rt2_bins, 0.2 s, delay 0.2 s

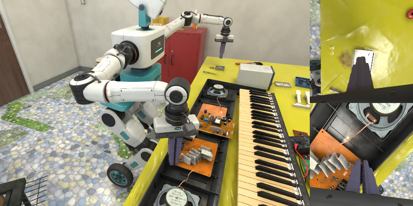R 401 -532 36, 0 0 -100, -88 -48 0, 6. L 460 602 92, 0 0 -100, 97 26 0, 0. Base. Camera 506 -974 516, -32 81 -50, 93 36 0

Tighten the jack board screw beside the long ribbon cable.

0 128 128 128 128 128 183 213 128 128 128 128 128 128 255 128 128 128
